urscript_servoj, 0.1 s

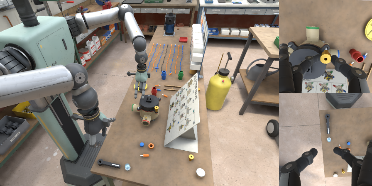R joints 123 56 -123 121 -76 12 60, 453 -300 292, 1 0 -100, -1 100 0, 36, tips 0 -28 145, 23 99 133, 0 26 147, -23 101 131. L joints 100 34 -115 101 -68 5 66, 520 174 183, -1 -3 -100, 1 100 -3, 19, tips 0 20 144, 23 -87 141, 0 -17 146, -23 -87 141. Torso joints 819. Base. Camera 722 -619 857, -21 73 -65, 97 23 -5
servoj([2.1488, 0.9786, -2.1485, 2.1098, -1.3314, 0.2177, 1.0544]) # right
rq_move(182) # right
set_thumb([0.000, -0.028, 0.145]) # right
set_index([0.023, 0.099, 0.133]) # right
set_middle([0.000, 0.026, 0.147]) # right
set_ring([-0.023, 0.101, 0.131]) # right
servoj([1.7405, 0.5892, -2.0100, 1.7705, -1.1844, 0.0853, 1.1519]) # left
rq_move(216) # left
set_thumb([0.000, 0.020, 0.144]) # left
set_index([0.023, -0.087, 0.141]) # left
set_middle([0.000, -0.017, 0.146]) # left
set_ring([-0.023, -0.087, 0.141]) # left
set_torso([0.819])
set_base([0.000, 0.000, 0.0000])

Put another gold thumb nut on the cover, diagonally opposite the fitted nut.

set_index([0.023, 0.103, 0.129]) # right
set_middle([0.000, 0.027, 0.147]) # right
set_ring([-0.023, 0.103, 0.129]) # right
servoj([1.7395, 0.5915, -2.0109, 1.7697, -1.1834, 0.0845, 1.1492]) # left
rq_move(245) # left
set_thumb([0.000, 0.007, 0.140]) # left
set_middle([0.000, 0.002, 0.139]) # left
set_ring([-0.023, -0.089, 0.140]) # left
set_base([0.000, 0.000, -0.0003])
